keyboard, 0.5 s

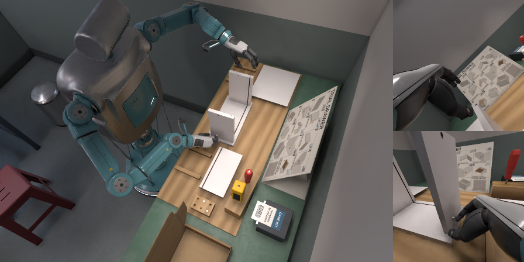R -47 1113 642, 33 70 63, 88 0 -47, 13, tips 15 27 125, 15 67 125, 7 44 74. L 127 868 845, 40 87 -30, -69 50 52, 66, tips 15 -6 125, 21 -87 125, 4 -87 125. Base. Camera 1172, -9 85 52, 99 11 0

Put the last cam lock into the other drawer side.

R> a14 r60 s28 x1
